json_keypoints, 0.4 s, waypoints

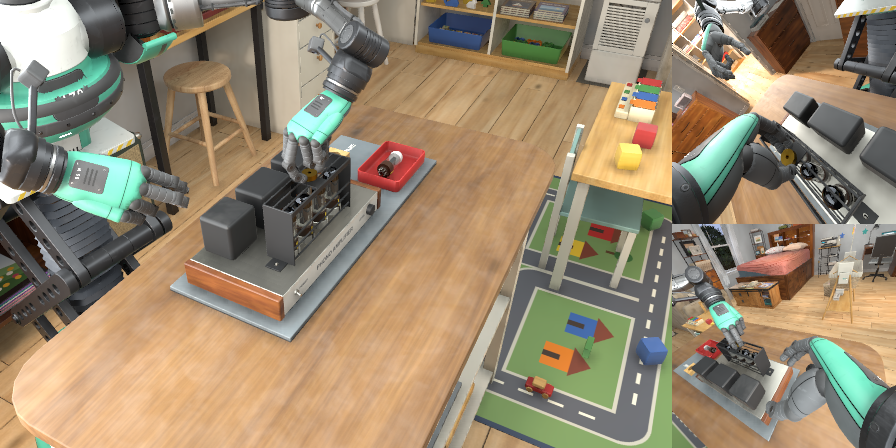R 453 -101 270, -20 68 -70, 96 29 0, 65, tips 15 7 124, 24 87 125, 6 87 125, -10 40 66, -22 39 60. L 511 163 190, 0 0 -100, 26 97 0, 23, tips 14 -26 125, 24 -63 126, 6 -65 125, -10 -43 57, -22 -42 51. Base. Camera 1071 -517 738, -47 64 -60, 81 59 0
{"right": {"points": [477.1, -182.2, 354.0, 411.8, -112.9, 269.3, 493.6, -88.1, 269.7], "thumb": [15.1, 6.5, 124.2], "index": [23.7, 87.0, 125.5], "middle": [5.9, 86.9, 125.2], "ring": [-9.9, 40.5, 66.1], "little": [-21.7, 39.3, 59.9]}, "left": {"points": [510.9, 162.9, 310.4, 516.2, 184.0, 190.4, 505.1, 142.2, 190.4], "thumb": [14.0, -25.5, 124.6], "index": [24.4, -63.0, 125.7], "middle": [6.3, -64.6, 125.1], "ring": [-10.0, -43.4, 56.6], "little": [-22.3, -42.1, 51.4]}, "base": [0.0, 0.0, 0.000]}

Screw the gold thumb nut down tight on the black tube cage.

{"right": {"points": [476.5, -181.7, 354.3, 411.1, -112.5, 269.5, 493.3, -87.6, 269.9], "thumb": [15.0, 6.7, 124.2], "index": [23.6, 88.0, 125.5], "middle": [5.8, 87.1, 125.2], "ring": [-9.9, 40.5, 66.2], "little": [-21.6, 39.3, 59.9]}, "left": {"points": [511.5, 163.0, 310.6, 496.7, 184.9, 190.6, 526.0, 141.5, 190.6], "thumb": [15.0, -22.4, 124.3], "index": [23.5, -70.8, 125.4], "middle": [6.3, -69.6, 125.1], "ring": [-10.0, -40.2, 62.8], "little": [-21.3, -39.1, 56.5]}, "base": [0.2, 0.0, 0.000]}
